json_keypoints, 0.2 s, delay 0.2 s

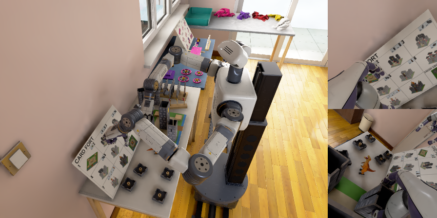R 507 69 143, 1 0 -100, 13 99 0, 49, tips 15 13 124, 24 78 125, 6 78 125, -10 42 56, -22 42 51. L 599 367 272, 0 0 -100, -99 13 0, 74, tips 15 -3 124, 24 -91 126, 7 -91 125, -10 -40 66, -21 -39 59. Base. Camera 276 1000 1060, 11 -75 -65, -99 -13 -2
{"right": {"points": [506.2, 69.2, 263.2, 502.7, 34.4, 143.3, 511.5, 103.1, 143.1], "thumb": [15.2, 13.2, 124.2], "index": [23.6, 77.5, 125.2], "middle": [6.3, 77.5, 125.4], "ring": [-10.3, 42.4, 56.0], "little": [-21.9, 41.7, 50.8]}, "left": {"points": [598.8, 366.6, 391.9, 552.7, 373.0, 271.8, 645.6, 360.5, 272.0], "thumb": [15.0, -2.6, 124.3], "index": [23.5, -91.3, 125.5], "middle": [6.6, -91.3, 125.4], "ring": [-9.7, -39.7, 66.1], "little": [-21.4, -38.7, 59.2]}, "base": [0.0, 0.0, 0.000]}

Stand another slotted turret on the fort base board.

{"right": {"points": [506.1, 69.2, 262.0, 502.0, 29.1, 142.1, 512.0, 108.2, 141.9], "thumb": [14.9, 7.0, 124.3], "index": [23.8, 83.2, 125.3], "middle": [6.3, 83.3, 125.5], "ring": [-10.5, 42.6, 55.9], "little": [-21.2, 40.9, 51.3]}, "left": {"points": [599.3, 366.5, 391.6, 553.2, 372.8, 271.5, 645.9, 360.3, 271.7], "thumb": [15.1, -2.3, 124.2], "index": [23.5, -91.5, 125.5], "middle": [6.6, -91.5, 125.5], "ring": [-9.7, -39.7, 66.2], "little": [-21.3, -38.8, 59.1]}}
